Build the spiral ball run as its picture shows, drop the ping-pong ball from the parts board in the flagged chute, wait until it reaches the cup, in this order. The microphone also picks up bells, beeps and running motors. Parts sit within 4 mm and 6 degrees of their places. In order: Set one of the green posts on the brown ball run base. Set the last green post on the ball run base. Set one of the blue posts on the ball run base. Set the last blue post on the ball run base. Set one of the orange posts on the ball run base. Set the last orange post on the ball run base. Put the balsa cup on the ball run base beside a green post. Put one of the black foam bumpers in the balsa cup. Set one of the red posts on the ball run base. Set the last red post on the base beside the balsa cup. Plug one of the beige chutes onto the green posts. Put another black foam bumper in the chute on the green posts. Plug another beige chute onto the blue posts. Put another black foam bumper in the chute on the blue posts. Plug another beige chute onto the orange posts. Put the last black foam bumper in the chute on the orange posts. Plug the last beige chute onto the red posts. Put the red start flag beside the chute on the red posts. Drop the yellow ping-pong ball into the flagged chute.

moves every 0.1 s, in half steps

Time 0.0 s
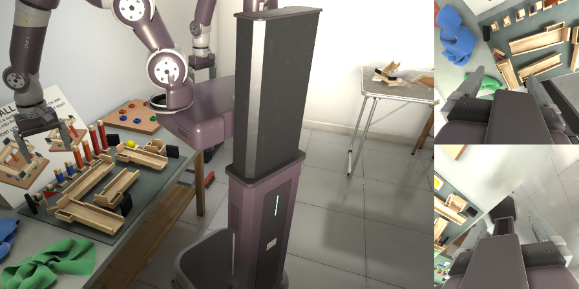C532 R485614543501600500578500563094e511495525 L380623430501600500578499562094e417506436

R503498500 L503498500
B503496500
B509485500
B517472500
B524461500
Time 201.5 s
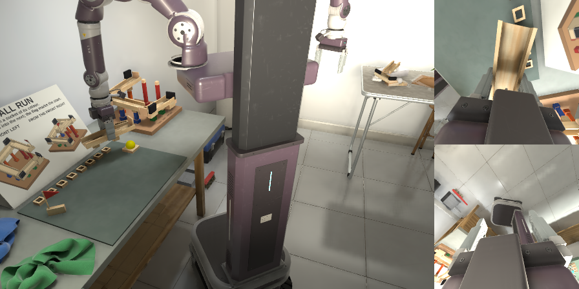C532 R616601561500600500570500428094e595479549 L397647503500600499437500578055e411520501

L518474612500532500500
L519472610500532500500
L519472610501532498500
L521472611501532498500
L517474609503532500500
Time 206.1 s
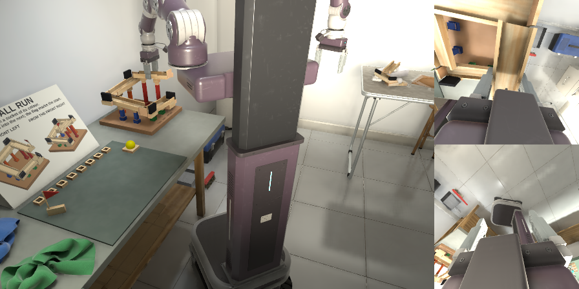C532 R616601562500600499570500428094e595479549 L419630618500600500538500592055e443535565

L499510494
L499508494
L500504497
hold
hold
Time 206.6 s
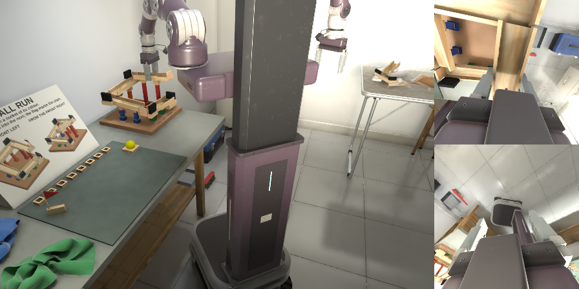C532 R616601562500600499570500428094e595479549 L419631618500600500538500592055e443536565

L500500497502500501515
hold
hold
hold
L500488497
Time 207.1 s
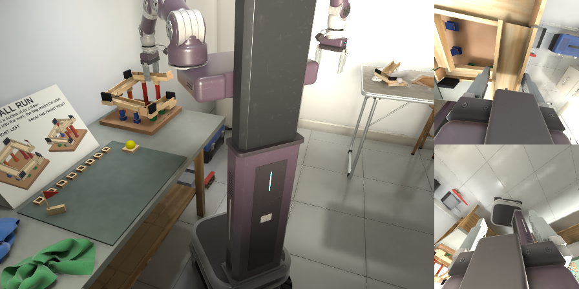C532 R616601562500600499570500428094e595479549 L419631618500600500538500592070e443536565

L500466497
L499446494
L499436492
L494448468498496499500
L485476432498492499500
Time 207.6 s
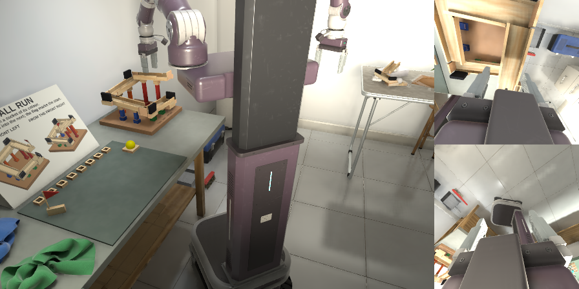C532 R616602562500600499570500428094e595479549 L418619614500600500537500593070e444525562

L479500403500490500500
L475508391500488500500
L475510391498488499466
L475512391498488499500
L476514394498488499500
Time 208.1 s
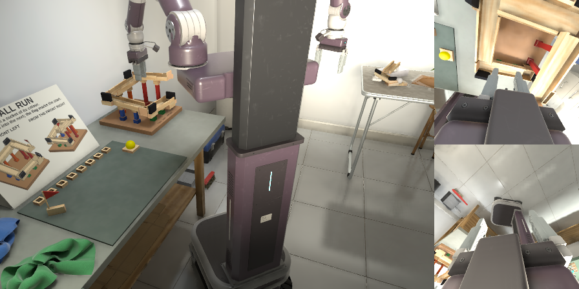C532 R616601562500600499570500428094e595479549 L411622587500600501527499596036e438512550

L477516392498488499500
L477516392497488500500
L477516392499488502500
L476516394500488500500
L477516392498488499500
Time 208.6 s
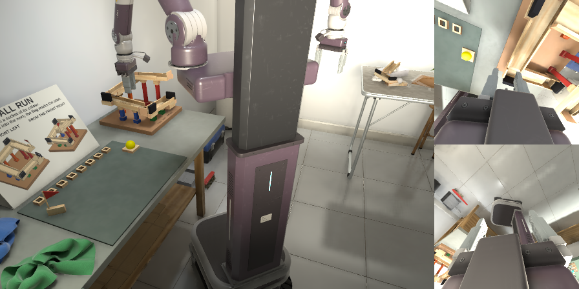C532 R616601562500600499570500428094e595479549 L405626559500600501516499599036e431507537

L475516391497488500500
L476516394499488502500
L476516394499488502500
L476516394497488500500
L474516392497488500500
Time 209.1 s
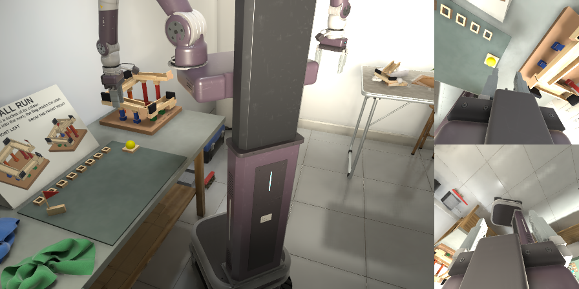C532 R616601562500600499570500428094e595479549 L399630532500600501505499600036e423507522

L475516391498488499500
L475516391500488500500
L474516392499488502500
L474516392497488500500
L474516392497488500500
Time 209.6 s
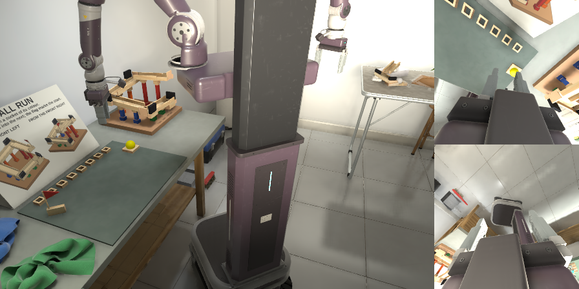C532 R616601561500600500570500428094e595479549 L393635504501600501494499600036e415510503

L476516394497488500500
L474516392497488500500
L474516392497488500500
L475516391499488502500
L475514391499488502500
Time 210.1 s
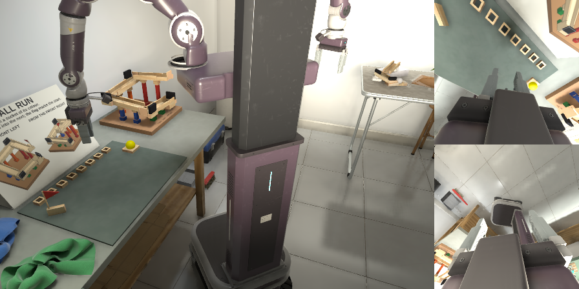C532 R616601561500600500570500428094e595479549 L386639476500600502484498599036e412516483

L474514392497488500500
L474516392497488500500
L474516392497488500500
L476514394497488500500
L477514392497488500500
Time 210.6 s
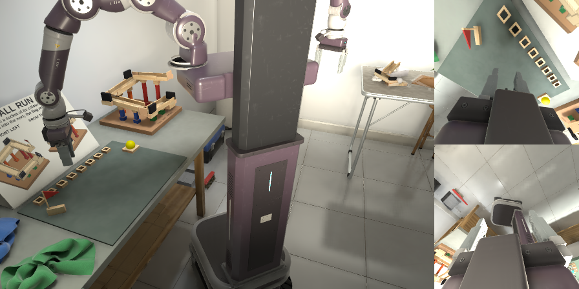C532 R616601561500600500570500428094e595479549 L380643449500600501473499596036e412524465

L477514392497488500500
L476516394497488500500
L478514408496490502500
L484514429497492500500
L489510457497494500500
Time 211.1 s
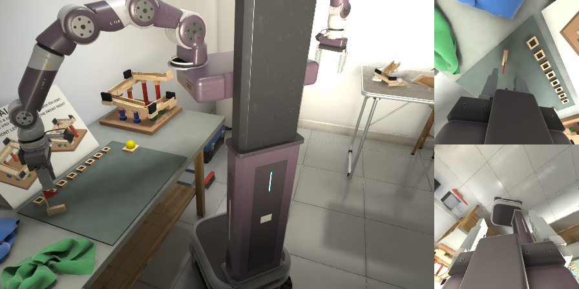C532 R616601561500600500570500428094e595479549 L375648426501600501465499594036e413536452

L494504481
hold
L500498500499500502500
hold
hold
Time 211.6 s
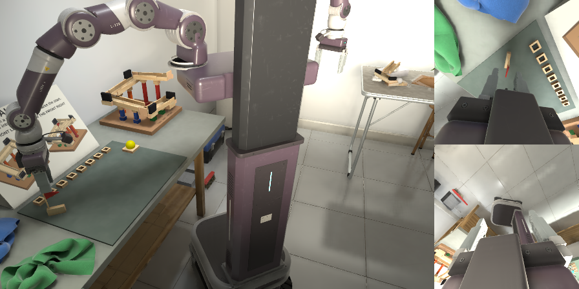C532 R616601561500600500570500428094e595479549 L374648424500600500464500593036e413539451

L499514504500502500500
L498530506500506500500
L498542506
L499542502
L500542500
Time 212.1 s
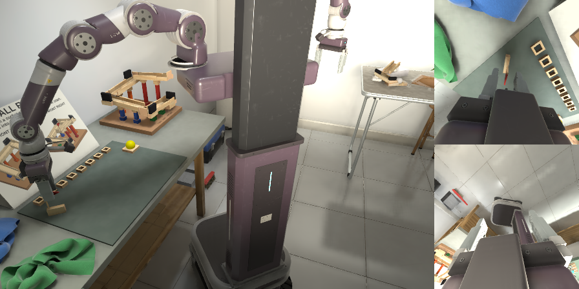C532 R616601561500600500570500428094e595479549 L374657425500600500467500594036e413546451

L500542500
L500542503
L500542503
L500540503
L502536501499500502464
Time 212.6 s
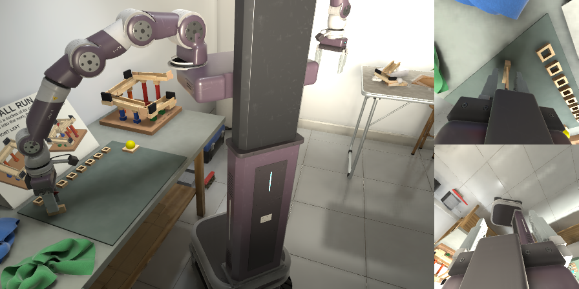C532 R616601561500600500570500428094e595479549 L374668425500600501467500594036e413558451

L500520500
L500506500
hold
L500496503
L500476503
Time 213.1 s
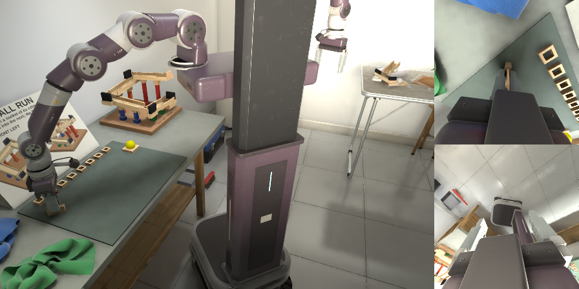C532 R616601561500600500570500428094e595479549 L374670425500600500467500594011e413560451

L503454507500504500500
L513440534500518500500
L523440566500534500500
L529450590501548498500
L533462601501556498500
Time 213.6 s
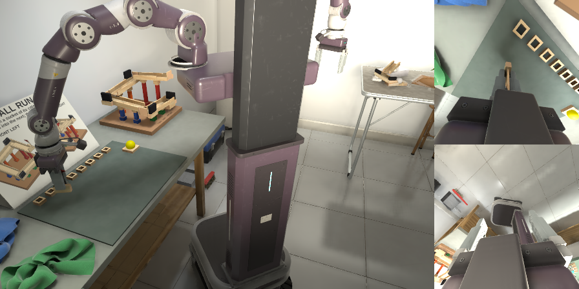C532 R616601561500600500570500428094e595479549 L378656439499600500493500600011e411541456

L536468607501560498500
L536470607501560498500
L535470605501558498500
L535470605501558498500
L535470605501558498500
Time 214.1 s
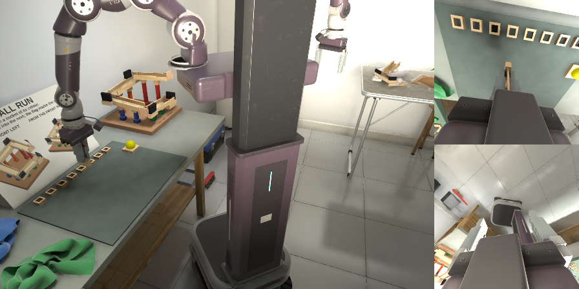C532 R616601561500600500570500428094e595479549 L387649465499600500544501590011e411526471

L534470606501560498500
L534470606501560498500
L535470605501560498500
L535470605501558498500
L535472605501558498500
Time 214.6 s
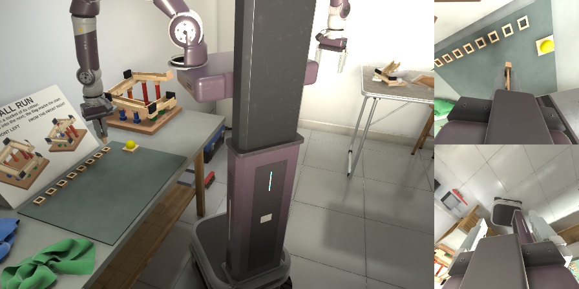C532 R616601561500600500570500428094e595479549 L396641492499600500584501555011e413516490

L534472606501560498500
L535470605501558498500
L535470605501558498500
L534470603501558498500
L534470603501560498500
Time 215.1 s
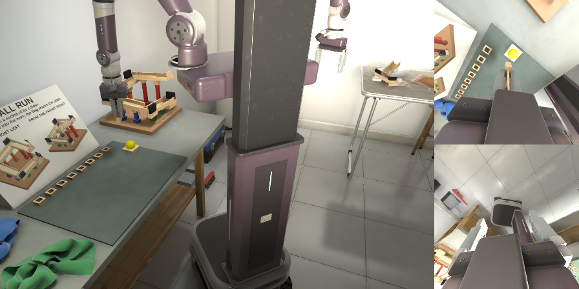C532 R616601562500600500570500428094e595479549 L405633519500600499600500505011e420508511

L534470603501558498500
L535470605501558498500
L535470605503558500500
L534470603503560500500
L534470603501560498500
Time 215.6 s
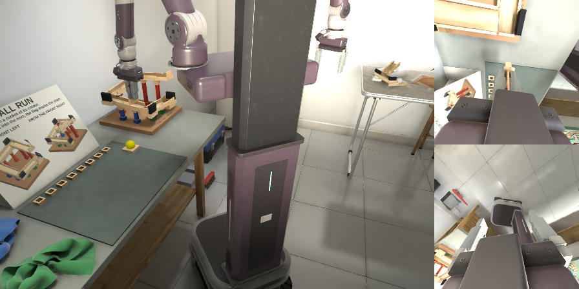C532 R616601562500600499570500428094e595479549 L414626546499600500589500454011e432503528

L535470602501558498500
L534468603501558498500
L535470602501558498500
L534470603501558498500
L534468603501560498500
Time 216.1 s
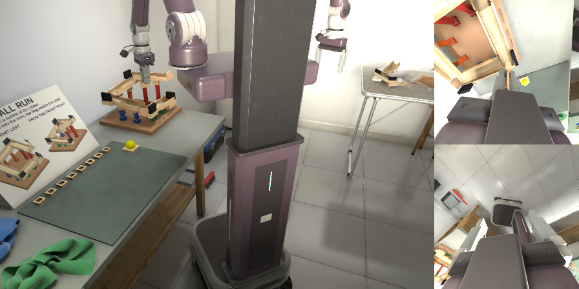C532 R616601562500600499570500428094e595479549 L423618572500600499553500415011e443501541

L534468603501560498500
L534468603501558498500
L534470603501558498500
L532472602501558498500
L532478602503560500500
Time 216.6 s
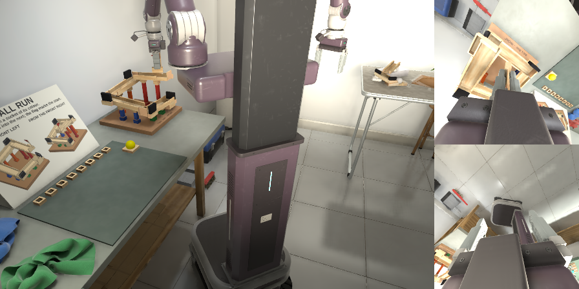C532 R616601562500600499570500428094e595479549 L432611599500600499503499400011e451505551

L532488602503560500500
L532498600502556501500
L527506579502544501500
L519512556503532500500
L509520529503518500500
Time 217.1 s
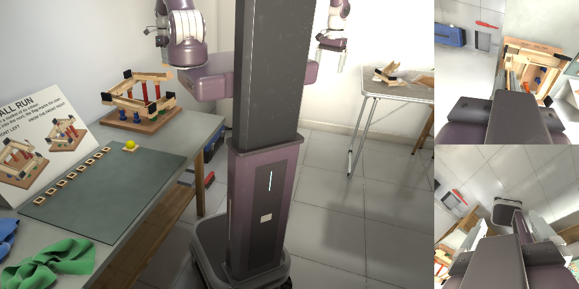C532 R616602562500600499570500428094e595479549 L439612620500600499463499407011e455517563

L501526508
L498530499
L497526498
L498516499
L500504497
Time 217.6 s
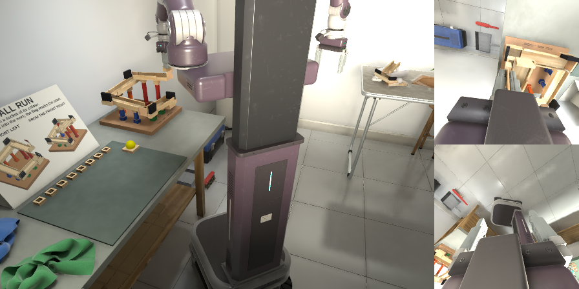C532 R616601562500600499570500428094e595479549 L439619620500600500462500407011e455522565

hold
hold
L498498499
hold
L498500496
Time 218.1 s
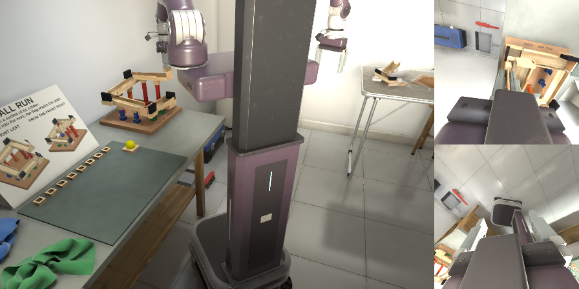C532 R616601562500600499570500428094e595479549 L439619620500600500462500407011e455522565

L500500493498500499500
L499500492500500497500
L497502490500502497500
L497504490
L499508494
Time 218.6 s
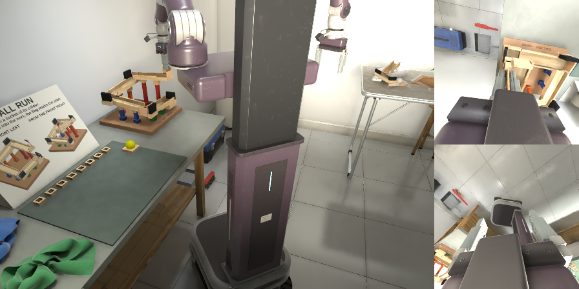C532 R616601562500600499570500428094e595479549 L439620619501600499461500408011e454522564

L500510497
L500510497
L500510497
L500510497
L500510497
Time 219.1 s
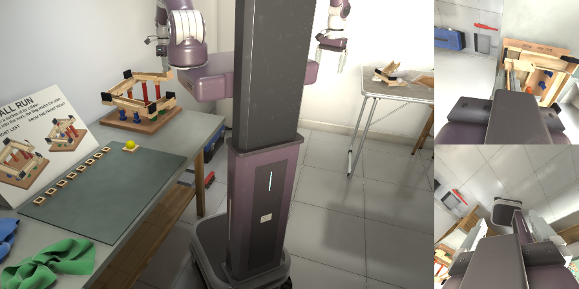C532 R616601562500600499570500428094e595479549 L439623619501600499461500408011e454524565

L500510497
L498510496
L498506496
hold
hold
L500498497500500500515
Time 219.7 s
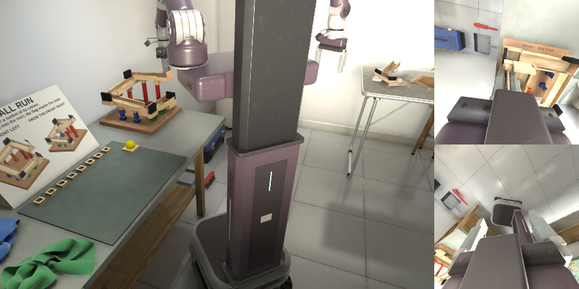C532 R616601562500600499570500428094e595479549 L438625618501600499461500408011e454525565

hold
hold
hold
L498492499
L500470497
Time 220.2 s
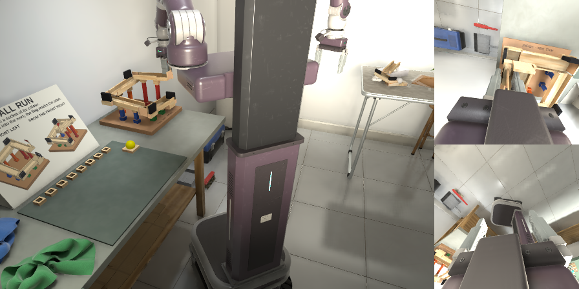C532 R616601562500600499570500428094e595479549 L438624619501600499461500408026e454525565

L500440497
L500412497
L498400489500496500500
L490410466500486500500
L483440438500474500500
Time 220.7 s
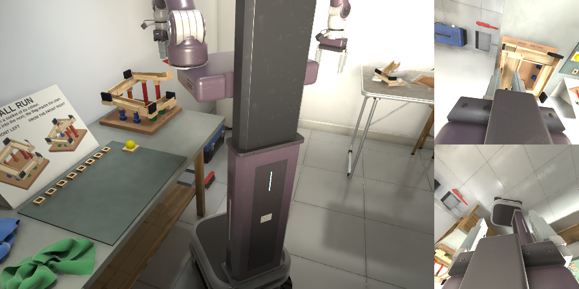C532 R616602562500600499570500428094e595479549 L437603614501600500468500405026e455510559

L477488416500462500500
L472528403499456502500
L471552400499456502500
L472558406500458500524
L472560406498456499500
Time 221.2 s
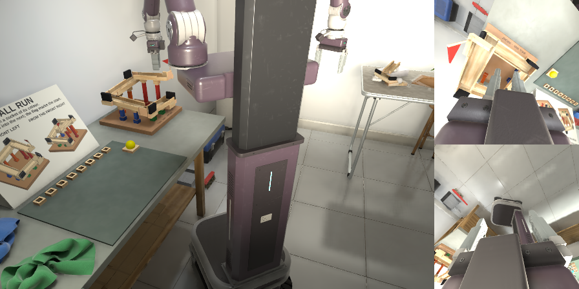C532 R616601562500600499570500428094e595479549 L430612591500600501506501400043e451502549

L474560407498458499500
L475562405500458500500
L474562407500458500500
L474560407499458502500
L474560407499458502500
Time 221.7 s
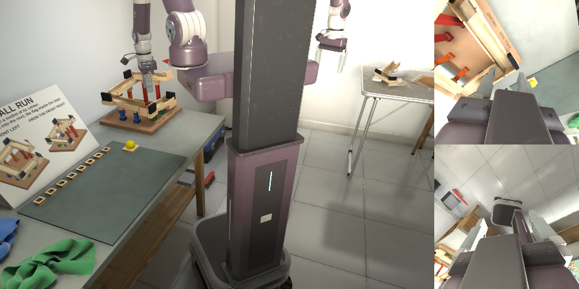C532 R616601562500600499570500428094e595479549 L423629566500600500544500410050e441506543

L474562407500458500500
L474562407500458500500
L474562407499458502500
L474560407499458502500
L474562407500458500500
